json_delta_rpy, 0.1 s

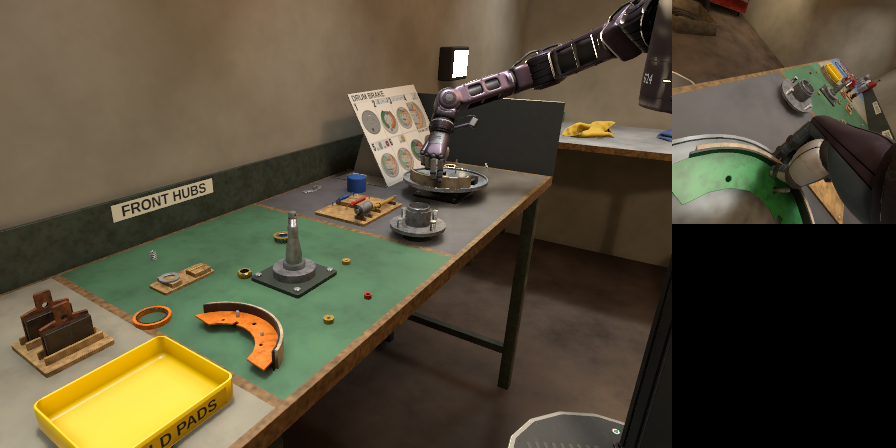R 450 -325 76, 0 -8 -100, 33 94 -7, 3, tips 14 29 105, 21 44 106, 6 44 105, -9 36 47, -18 35 43. Base. Camera 593 906 412, 10 -93 -36, -99 -10 0

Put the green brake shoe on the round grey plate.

{"arm": {"position": {"x": 0.2, "y": -0.2, "z": -0.4}, "grip": 0.13, "thumb": {"thumb_x": -0.1, "thumb_y": -3.0, "thumb_z": -0.1}, "index": {"index_x": -0.3, "index_y": 5.2, "index_z": 0.1}, "middle": {"middle_x": -0.5, "middle_y": 3.3, "middle_z": 0.2}}}
